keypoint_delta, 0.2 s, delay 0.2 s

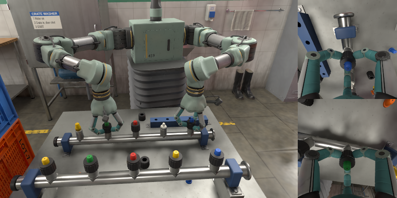R -168 463 582, 1 100 0, -97 1 24, 29, tips 0 -23 131, 20 10 132, -19 11 131. L 161 462 600, 0 100 0, 45 0 -89, 29, tips 0 24 132, 18 -11 132, -19 -11 132. Base. Camera 549, -1 49 87, 100 1 0

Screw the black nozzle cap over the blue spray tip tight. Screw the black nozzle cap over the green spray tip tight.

R501500502458500478538499521t500506497i489496494m508493495 L501500500459499516542499484t500493496i490506494m511506494 B500500500
